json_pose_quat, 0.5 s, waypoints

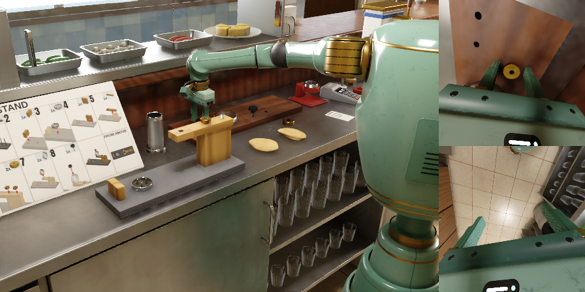R 335 -339 1183, 0 0 -100, 22 98 0, 110. L 315 695 939, 1 0 -100, 60 80 1, 48. Base. Camera -1147 356 1557, 89 16 -43, 18 -98 1
{"right": {"position": [0.335, -0.339, 1.183], "rotation": [0.000, -0.108, -0.994, 0.000], "gripper": 0.110}, "left": {"position": [0.315, 0.695, 0.939], "rotation": [0.003, 0.316, 0.949, 0.002], "gripper": 0.048}, "base": [0.000, 0.000, 0.000]}

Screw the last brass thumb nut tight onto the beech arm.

{"right": {"position": [0.335, -0.340, 1.183]}, "left": {"position": [0.315, 0.695, 0.942], "rotation": [0.003, 0.311, 0.950, 0.002], "gripper": 0.016}}
